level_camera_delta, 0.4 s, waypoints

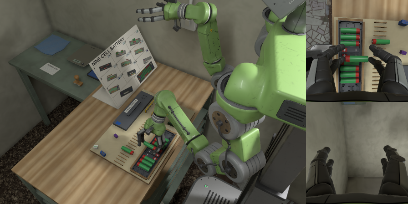R -17 570 1047, -84 18 51, -52 0 -85, 126, tips 18 -74 147, 18 74 147, -18 74 147, -18 -74 147. L -25 1039 655, -28 91 -32, -85 -7 52, 58, tips 18 37 147, 18 -37 146, -18 -39 147, -18 39 147. Base. Camera 1120, 0 75 67, 100 0 0

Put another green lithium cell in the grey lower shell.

R498500500500500500500 L516524488499499500501t500500499i500500500m500505499r500495499 B500500500
